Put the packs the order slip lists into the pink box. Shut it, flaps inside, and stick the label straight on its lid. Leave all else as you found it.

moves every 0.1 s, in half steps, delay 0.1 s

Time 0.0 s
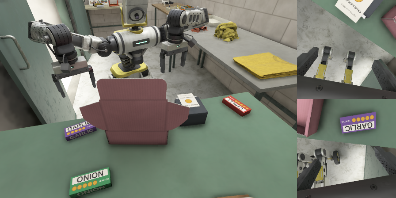C538 R429585378500600500415500447110e380541430 L528583418500600500415500447110e568540477

hold
R500496500 L500496500
R500486500e500486500 L500486500e500486500
R500472500e500470500 L500470500e500470500
R500458500e500458500 L500458500e500460500
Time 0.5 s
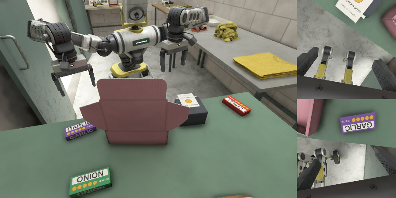C538 R429582378500600500415500447110e380540430 L528580418500600500415500447110e568538477

R500448500e502454501 L500450500e498454499
R500450500e502454501 L500450500e498454499
R500454500e502456501 L500454500e498456499
R500460500e500460500 L500462500e500460500
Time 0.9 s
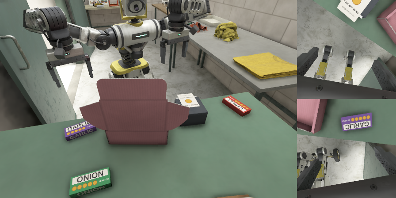C538 R429572378500600500415500447110e380530430 L528569418500600500415500447110e567529477

R500462500e500460500 L500462500e500460500
R500460500e500460500 L500460500e500460500
R500460500e500460500 L500460500e500460500
R500460500e500460500 L500460500e500460500
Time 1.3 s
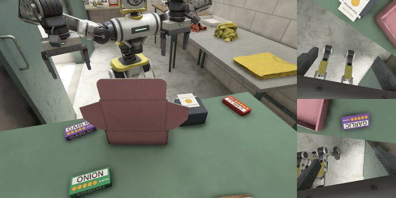C538 R429563378500600500415500447110e380521430 L528561418500600500415500447110e567520477

R500462500e500460500 L500460500e500460500
R500462500e500462500 L500462500e502462501
R500466500e498464499 L500468500e502464501
R500478500e496470499 L500478500e504468499
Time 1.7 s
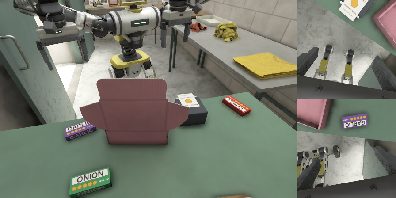C538 R429554378500600500415500447110e380512430 L528552418500600500415500447110e567511477

R500492500
hold
hold
hold
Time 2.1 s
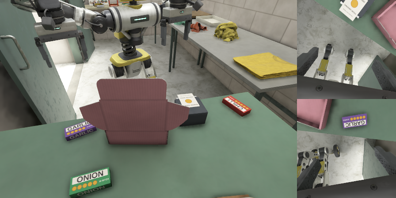C538 R429553378500600500415500447110e380509430 L528551418500600500415500447110e568507477

hold
L500498500 B502500500
B511500500
B526500500
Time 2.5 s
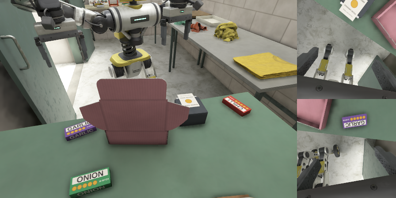C538 R429552378500600500415500447110e380509430 L528550418500600500415500447110e568507477

B541500500
B549500500
B548500500
B540500500
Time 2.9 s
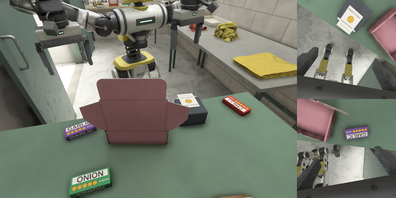C538 R439553363500600500415500447110e388509417 L538550402500600500415500447110e576507464

B525500500
B508500498
B498500490
B496500477
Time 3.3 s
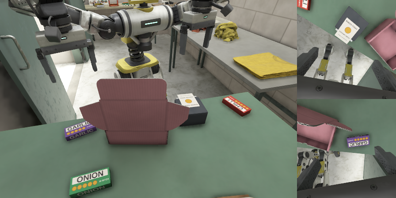C538 R442552356500600500415500448110e393509408 L542550394500600500415500448110e582507453

R498500499 B497500463
L499502496 B498500451
R498500502 B498500441
B497500433
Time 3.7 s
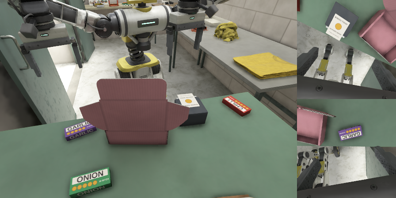C538 R423552365500600500408500460110e382509423 L527550389500600500408500460110e575507441

B497500428
B497501426
B497501426
R500498500 B496500430
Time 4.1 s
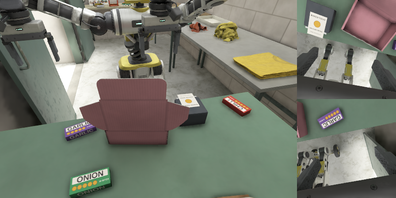C538 R400553381500600500402500479110e372509443 L506550384500600500402500479110e566507428

B497500436
B497500445
R502500500 B498500456
R502500500 B498500468
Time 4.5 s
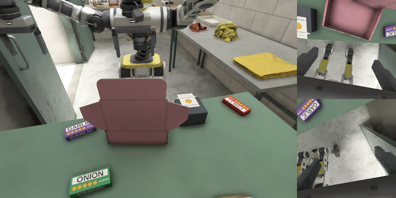C538 R381552400500600500400500497110e365509467 L486550384500600500400500497110e552507416

B499500481
R501500498 L502500499
R503500497
L502500499
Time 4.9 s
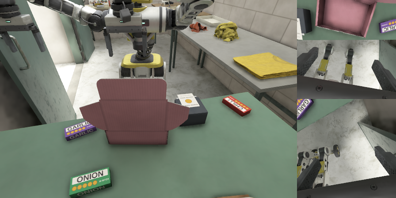C538 R377552405500600500400500502110e364509476 L481550384500600500400500502110e547507412

hold
hold
hold
R510510505487498493495 L541520504500496500500
R518520509475496487490 L580536509500492500495
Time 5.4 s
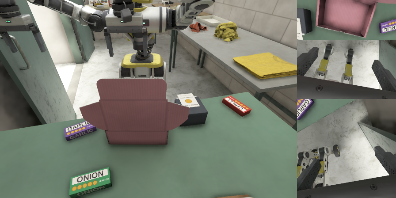C538 R377552405500600500400500502110e364508475 L482550384500600500400500502110e547507412

R521520508475496487500 L583538510500490500500
R524516503480494489500e475612499 L565530507500492500500
R521516500482494491494e482636476 L559528507502494499500
R516518505477496488500e498656473 L569532508502492499500
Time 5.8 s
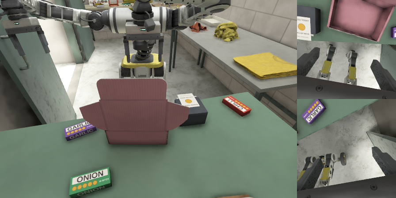C538 R381556407509598483400509498100e357529480 L497558386500600500400500496105e563511414

R518522511474498485495e514652483 L585538509500490500496
R521524512472498484500e523630501 L595542510500490500500
R526524509470496484496e529606514 L597544510500490500497
R525532505472496485500e531588526 L597546510500488500500
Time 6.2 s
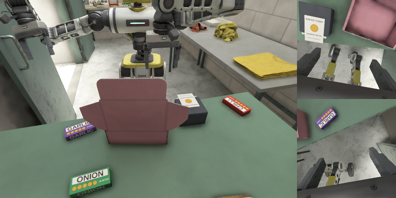C538 R385561408520592465402518493089e359561476 L515566388500600500401500489101e580516419

R525538501477496488500e531572532 L598544512499488498500
R525552492483498493500e526550544 L598544512501490497500
R525570480491500497500e521534546 L597546510502490499495
R525584471496500501500 L597546510500488500500
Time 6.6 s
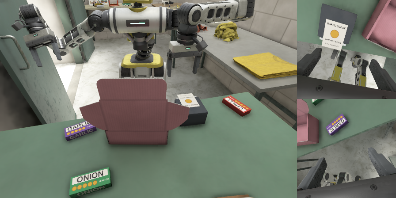C538 R391569408528582450404525487085e366577484 L536575390500600500402500481098e596523430

R525592467499502503500 L598544512499488498500
R527592466501502504500 L598544512499490498500
R529588464501502504500 L597544510500490500496e537528564
R539564457506502505500 L597546510500488500500e530522562
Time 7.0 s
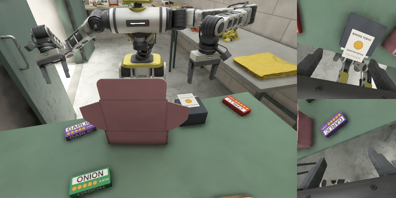C538 R396589401527582449404523487085e370583489 L557585393500600500404500473093e608531445

R551532449512504505500 L597544510500488500497
R555504447514504506500e479466404 L591542510500490500500
R552490450514504506500e499484396 L580536509499492498500
R550484453514504506500e523504390 L571532507499492498500
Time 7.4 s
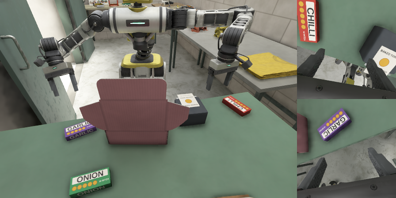C538 R407597391522586454403520491085e367579476 L578595395499600500406499465086e613537458

R550486451516508504500e540514387 L578536509502492499500
R551490449520516502500e551510388 L591542510500490500496
R540500452521528502500e544494405 L597544510500488500500
R525510459521540502500e528480428 L595544510499488498500
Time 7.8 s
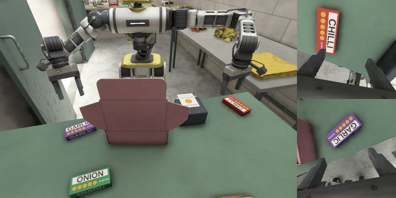C538 R418595380517592464402518500085e375581452 L596603397500600500409500459082e615540466

R513522467521548500500e517472447 L563530508
R507526469520552498497e516476457 L524510503
R503530470520556496500e517476459
R504530472520556498500e524484461 L498500501500500500500
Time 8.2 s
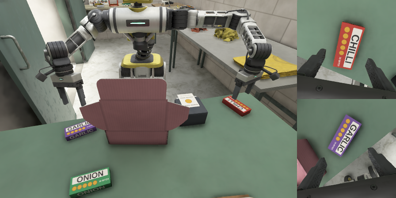C538 R421599372506597476408515536082e380576439 L609609398500600500411500454082e616541469

R506528473520556498500e527484460 L500500500
R506528473520556498500e534488460
R506530471520556498500e541496462
R508528472518554498500e537488463
